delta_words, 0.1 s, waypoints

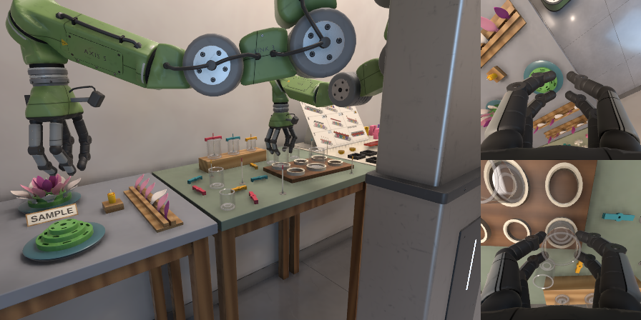R 150 263 1112, 1 100 0, -84 0 -54, 43, tips 19 -29 146, 18 30 146, -18 30 146, -18 -29 146. L -337 143 537, 0 100 0, -5 0 -100, 16, tips 18 16 146, 18 -16 146, -18 -16 146, -18 16 146. Base. Camera 1149, -1 26 97, 100 4 0

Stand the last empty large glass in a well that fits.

R down 1 tipleft 1 close 15t500508498i500488497m500488497r500512497 L right 0 open 1i500499500m500500500r500501500 B500500500
